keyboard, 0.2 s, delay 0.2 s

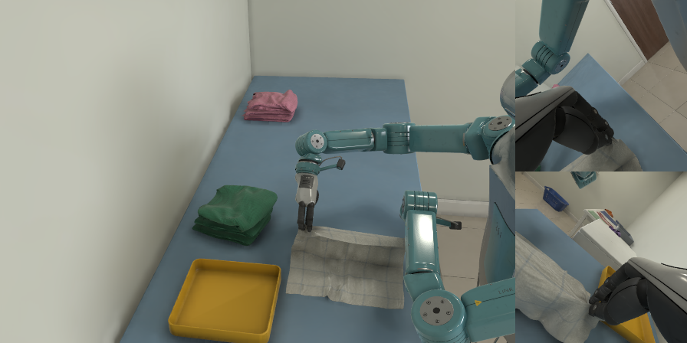R 97 845 1114, -4 98 -18, -25 -19 -95, 0, tips 14 39 124, 21 50 125, 4 49 125. L 361 844 1063, 2 99 14, -16 14 -98, 0, tips 12 -39 124, 21 -44 123, 8 -49 124. Base. Camera 966, -2 52 86, 100 4 0

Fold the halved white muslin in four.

R> a3 f10 s16 i3 l1 L> a3 f10 s16
